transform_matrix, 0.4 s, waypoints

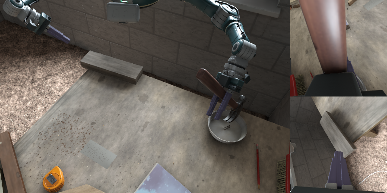R 324 -170 172, -37 57 -73, 54 -51 -67, 0. L 402 523 162, 70 -5 -72, -38 -87 -31, 21. Camera 902 518 793, -56 -29 -77, -46 89 1
right matrix: 0.758 0.536 -0.372 0.324 0.642 -0.512 0.571 -0.170 0.115 -0.671 -0.732 0.172; gripper: 0.000
left matrix: 0.606 -0.384 0.697 0.402 -0.494 -0.868 -0.049 0.523 0.624 -0.315 -0.716 0.162; gripper: 0.021

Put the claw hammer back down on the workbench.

right matrix: 0.758 0.536 -0.372 0.324 0.642 -0.512 0.571 -0.169 0.116 -0.672 -0.732 0.172
left matrix: 0.598 -0.270 0.755 0.424 -0.383 -0.923 -0.027 0.479 0.704 -0.273 -0.655 0.176; gripper: 0.000
